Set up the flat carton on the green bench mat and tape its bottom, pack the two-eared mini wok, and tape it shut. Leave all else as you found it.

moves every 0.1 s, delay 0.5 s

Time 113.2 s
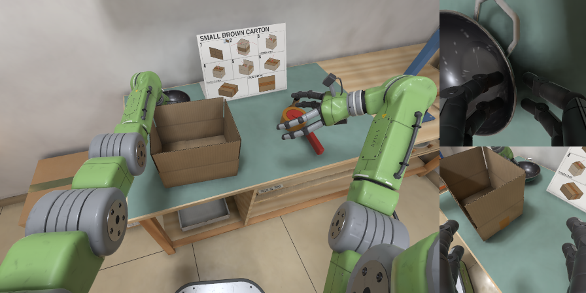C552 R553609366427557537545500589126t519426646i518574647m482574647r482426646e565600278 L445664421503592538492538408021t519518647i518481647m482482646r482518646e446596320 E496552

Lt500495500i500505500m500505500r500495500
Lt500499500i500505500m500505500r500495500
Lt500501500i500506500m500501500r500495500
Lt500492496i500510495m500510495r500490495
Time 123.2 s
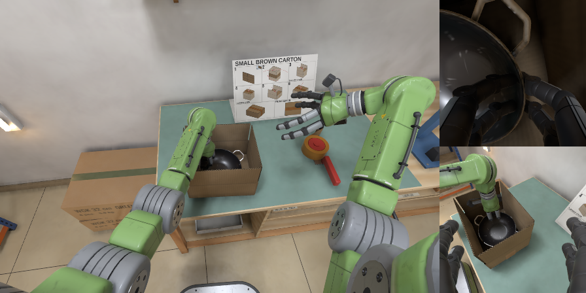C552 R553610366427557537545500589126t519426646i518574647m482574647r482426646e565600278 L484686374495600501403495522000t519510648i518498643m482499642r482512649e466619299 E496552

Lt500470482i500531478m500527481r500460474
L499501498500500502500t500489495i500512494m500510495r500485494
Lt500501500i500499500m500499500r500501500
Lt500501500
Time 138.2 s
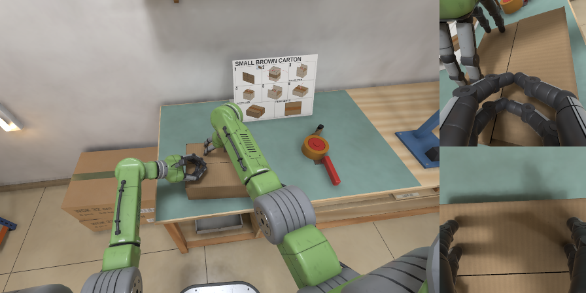C552 R506670382499596528600500503126t519426647i518574647m482576646r482424645e533608292 L484669360575553540519541411000t519508645i518495646m482488647r482499640e448630259 E496552

R524448513t500509500i500490499m500488500r500512500 L483460497t500547500i500448499m500448499r500556501
R533457507501500500500t500506500i500490500m500489500r500511500 L483465498497501499500t500533497m500465496r500545495
R543469500502500500500t500505500i500489500m500489500r500511500 L484472499495501499500m500485496
R553482493502500500500t500505500i500488500m500489500r500512500e522504488 L485478501493501498500t500505498i500494498m500496498r500505498
R560491489502499500500t500507500i500489500m500489500r500512500e524514484 L486482502491501498500m500500499r500495500
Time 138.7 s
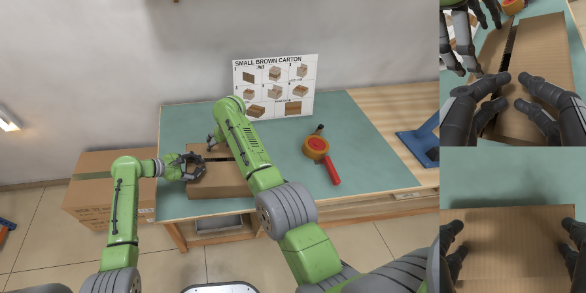C552 R509662384499596528600500503116t519434647i518566647m482566647r482435647e534605292 L482664359575553540519540410021t519521648i518484649m482479650r482517647e448629258 E496552

R563496486502499500500t500508500i500489500m500489500r500512500 L486486502490501498500m500501500r500493502
R564498485502500500500t500509500i500488500m500488500r500511500 L486487502490501498500m500502500r500495501
R564497485502500499500t500509500i500495500m500495500r500505500 L485487502490501498500t500499500i500501500r500497501
R564497485502500499500t500509500i500495500m500495500r500504500 L485488502490501498500
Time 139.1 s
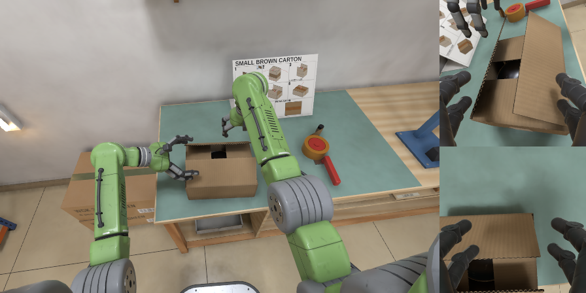C552 R523647386499595530600500503095t519443647i518553647m482552647r482448647e539599293 L475651359576554536519535408106t519561647i518440647m482437647r482569645e446624260 E496552

R563498485502499500500t500509500i500496500m500497500 L486488502490501499500
R563499485502499500500t500499500i500497500r500503500 L487488502491501499500m500501500r500499500
R562504485503500499500t500508499i500483497m500484497r500516497 L488489501492501499500r500499500
R559510486503500499500t500503500i500499500m500499500r500501500 L490491501493501498500m500501500
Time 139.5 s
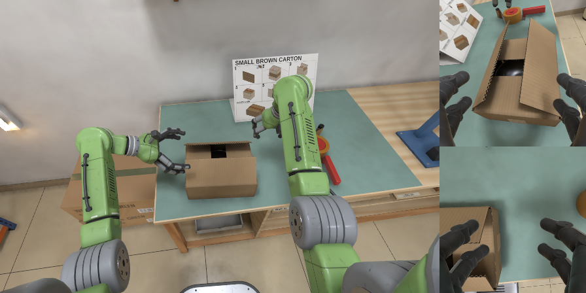C552 R549644381498594533600501504072t519453647i518540647m482539647r482462647e548603285 L469644360578556528519521404106t519561646i518439646m482438647r482563646e443619268 E496552

R555520487t500508499i500492499m500492499r500507499 L493493500495501499500r500499500
R552527488502500500500t500501500i500507501m500507501r500493501 L495496500497500500500
R550536488502500500500 L497498500498500500500
R548540488503500499500
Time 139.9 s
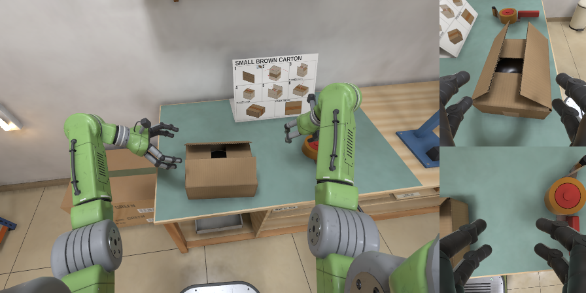C552 R575643375498593537600501505061t519459647i518536647m482536647r482464647e557604280 L463640361580557519518507402105t519560646i518440646m482439647r482561647e439612275 E496552

R546543489t500499500
R546544489502500499500
R536535491502500499500r500499500
R518518495
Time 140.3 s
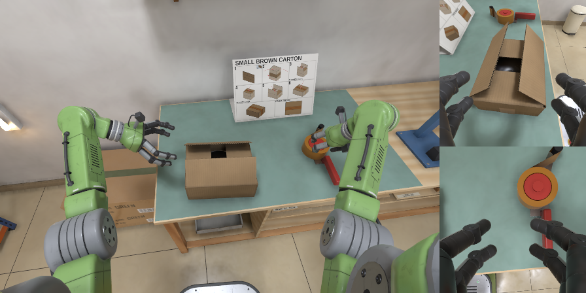C552 R598653370497592539600501506049t519466646i518531646m482531646r482469646e564608278 L460637361581558514517501401105t519560646i518440646m482440647r482560647e436608280 E496552

hold
hold
hold
hold
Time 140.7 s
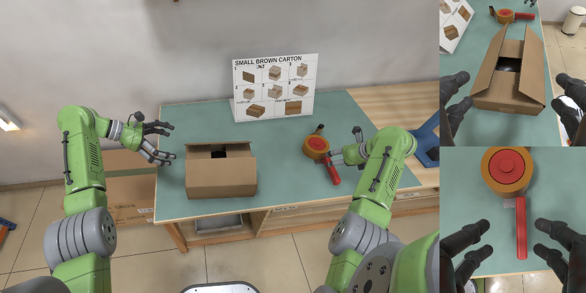C552 R617670365497591541600501506054t519465646i518535647m482535647r482465646e571614278 L460637361581557514517500401105t519560646i518440646m482440647r482560647e436608280 E496552

hold
hold
R499499499
hold
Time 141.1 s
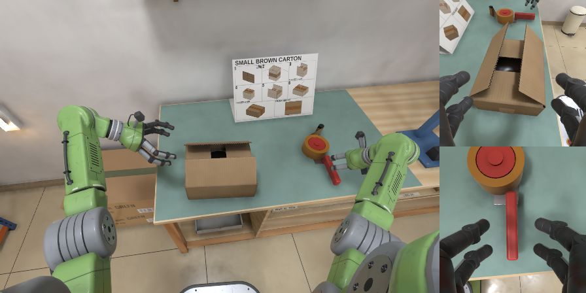C552 R619673365498591542600500506055t519465646i518535647m482535647r482465646e573615278 L460637361581557514517500401105t519560646i518440646m482440647r482560647e436608280 E496552

hold
hold
R499512508t500503500i500497500m500497500r500503500
R498523516500500501500t500505500i500495500m500495500r500505500
R497527519
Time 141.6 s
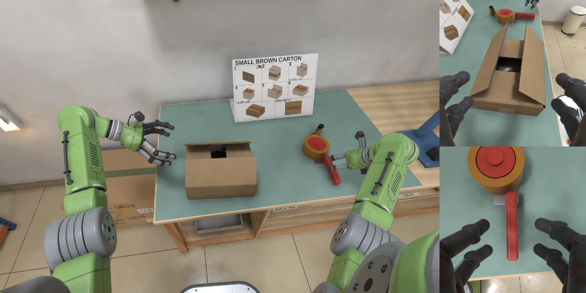C552 R619673365498591542600499506055t519465646i518535647m482535647r482465646e572615278 L460637361581557514517500401105t519560646i518440646m482440647r482560647e436608280 E496552

R498524517t500508499i500488498m500488498r500512498
R499522512t500501500i500499500m500499500r500502500
R499519509i500501500m500501500
R498517507r500496501
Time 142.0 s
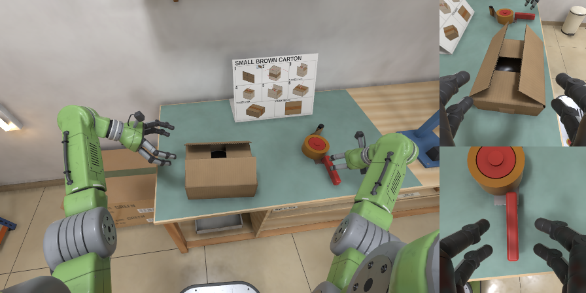C552 R619674366498591542600499506054t519465646i518535647m482535647r482465646e573616279 L460637361581557514517500401105t519560646i518440646m482440647r482560647e436608280 E496552

R498516506
R499510504
hold
hold
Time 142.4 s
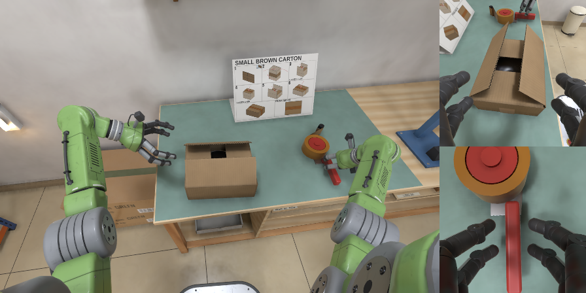C552 R618685373497591542600501506038t519472646i518526646m482526646r482474646e576617284 L460637361581558514517500401105t519560646i518440646m482440647r482560647e436608280 E496552

hold
hold
R500499499500499500500
R500499498
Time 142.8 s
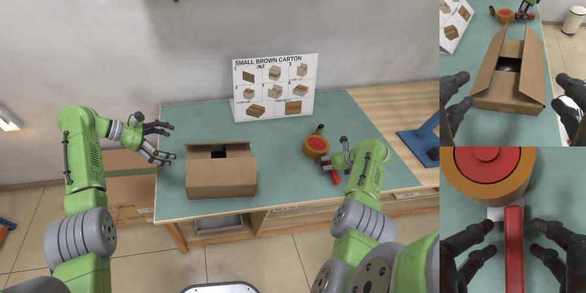C552 R618692376497591542600501506044t519470646i518530646m482530646r482470646e577618288 L460637361581557514517500401105t519560646i518440646m482440647r482560647e436608280 E496552

hold
hold
hold
Rt500505500i500495500m500496500r500505500
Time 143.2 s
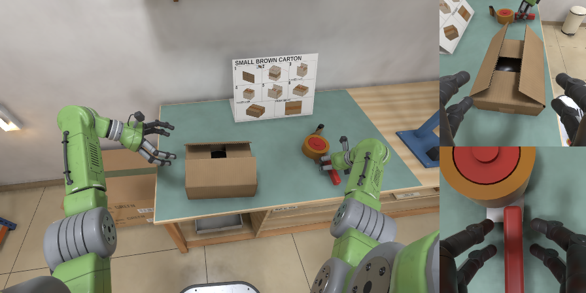C552 R618692376497591542600500506044t519470646i518530646m482530646r482470646e577618288 L460637361581557514517500401105t519560646i518440646m482440647r482560647e436608280 E496552

hold
Rt500505500m500496500r500505500
Rt500505500i500496500m500496500r500505500
Rt500505500i500496500m500496500r500505500
Rt500505500i500496500m500496500r500505500
Rt500505500i500496500m500496500r500505500
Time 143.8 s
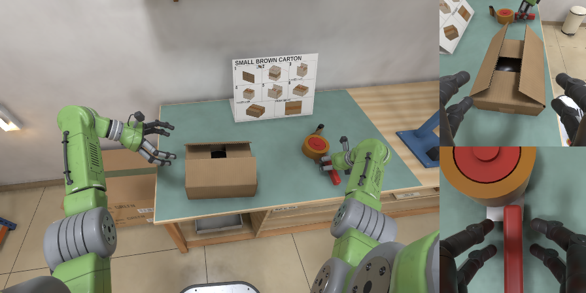C552 R618692376497591542600500507043t519471646i518529646m482529646r482471647e577618288 L460637361581557514517500401105t519560646i518440646m482440647r482560647e436608280 E496552

Rt500505500i500496500m500496500r500505500
Rt500505500i500496500m500496500r500505500
Rt500502500i500496500m500496500r500505500
Rt500499500i500501500m500496500r500501500
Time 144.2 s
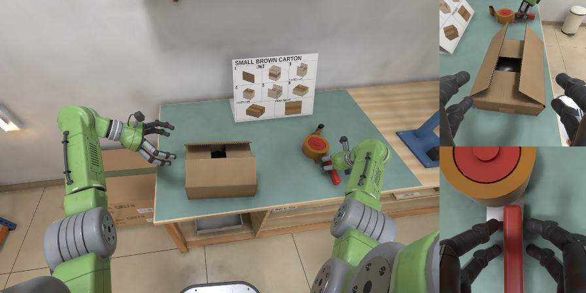C552 R618692376497591542600500507030t519478646i518524646m482524646r482477646e577618288 L460637361581557514517500401105t519560646i518440646m482440647r482560647e436608280 E496552

Rt500507497i500491497m500492497r500509496
Rt500521491i500472487m500473488r500528486
Rt500532481i500457473m500458473r500543471
Rt500534479i500454468m500455469r500546467
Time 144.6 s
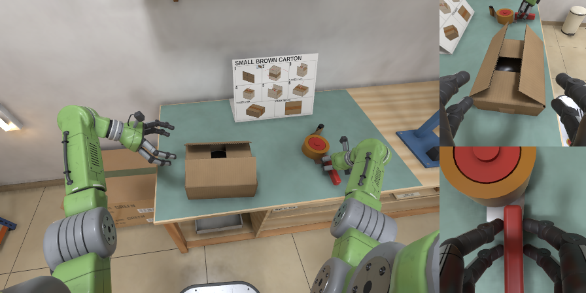C552 R618692376497591542600500507021t519483647i518519646m482520646r482483647e577618288 L460637361581557514517500401105t519560646i518440646m482440647r482560647e436608280 E496552

hold
Rm500455469r500544468
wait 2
R500482493
R501467486
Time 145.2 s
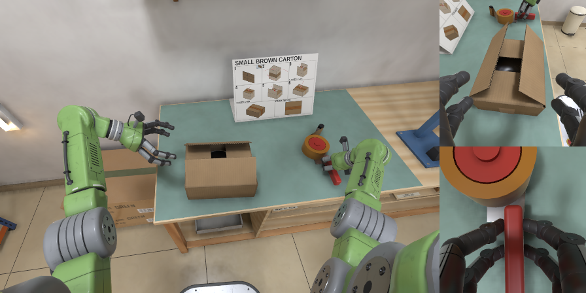C552 R618692376497591542600500507015t519486645i518517646m482517646r482486646e577618287 L460637361581557514517500401105t519560646i518440646m482440647r482560647e436608280 E496552

R500457485502499499500 L500499498
R499452488503496497500 L502499499
R497450494505491492500 L506500502500498500500
R496449501507487488500 L510501505
R493448507509482484500 L513502506500497500500
R492445512511478481500 L516501508501496500500
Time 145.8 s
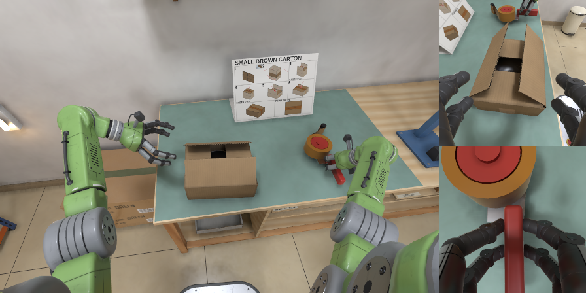C552 R618684372497591542600500507015t519486646i518517646m482517645r482486645e575617284 L460637361581558514517500401105t519560646i518440646m482440647r482560647e436608279 E496552

R492445514512476480500 L517501508501496500500
R492446514513476480500 L517501508500496500500
R492451514513476480500 L516501507500496500500
R492458513512476479500 L515501507500496500500
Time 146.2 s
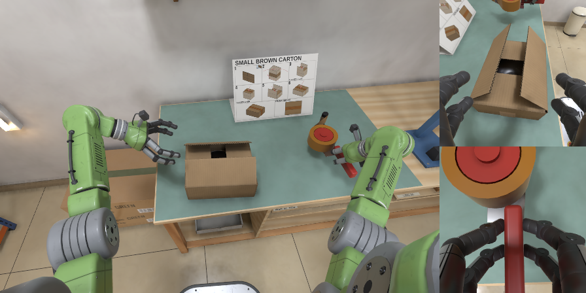C552 R617665371503588547597486520015t519486646i518517646m482517645r482486645e571615279 L463638363580558515519500402105t519560646i518440646m482440647r482560647e437608280 E496552

R492467513512476479500 L514501506501497499500
R492474513512477480500 L513500506501497499500
R493479513512477480500 L512501505
R493481514512476479500 L511500505500497500500
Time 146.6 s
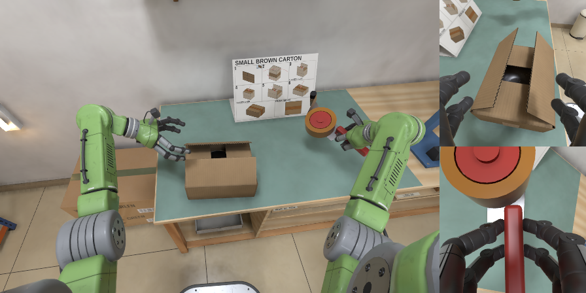C552 R615644377509578562576454546015t519486646i518517646m482517645r482486645e568614276 L471639367579558519524500403105t519560646i518440646m482440647r482560647e440610280 E496552

R493483513512476479500 L511501505500497500500
R493482513512476479500 L511500505500497500500
R493483513512476480500 L511500505
R493482514512476480500 L511500504501498500500
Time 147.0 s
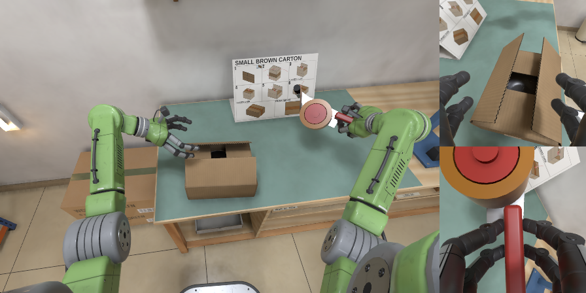C552 R611631384507564576540428557015t518486646i518517646m482517645r482486645e567616275 L477639370579557523528500404105t519560646i518440646m482440647r482560647e442612280 E496552

R494483514512477480500 L511501505501497500500
R494482514512477480500 L511500505500497500500
R493482514512476479500 L511500505500497500500
R493482514512476479500 L511500504
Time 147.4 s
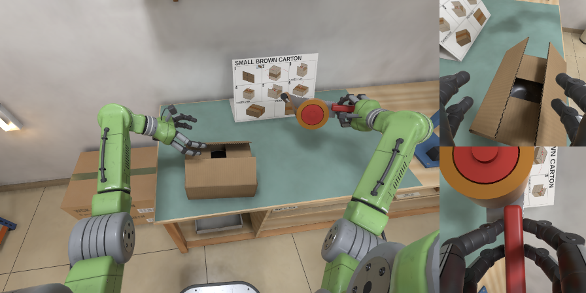C552 R609624390497551586496414551015t518486646i518517646m482517645r482486645e568619276 L481640373578557526531500405105t519560646i518440646m482440647r482560647e444612280 E496552

R494483514511477479500 L511501504501498499500
R494482514511477479500 L510500505501497499500
R493481514511476479500 L510500505500497500500
R493482513510478481500 L510500504500498500500
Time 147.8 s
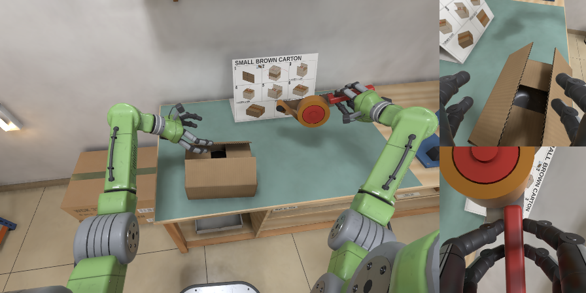C552 R606617397481540590456415528015t519486646i518517646m482517645r482486645e573618281 L486640375577558528535500406105t519560646i518440646m482440647r482560647e446613281 E496552

R495487508507486488500r500543470 L506500502
hold
hold
hold
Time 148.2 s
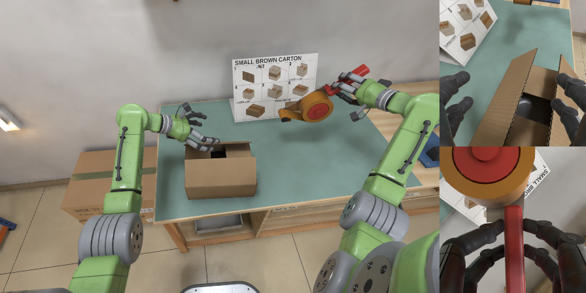C552 R603611404462535586427432496015t519486646i518517646m482517645r482486645e581614290 L491641378576557531538500408105t519560646i518440646m482440647r482560647e447614281 E496552

hold
B500501500
B499507496
B497519488
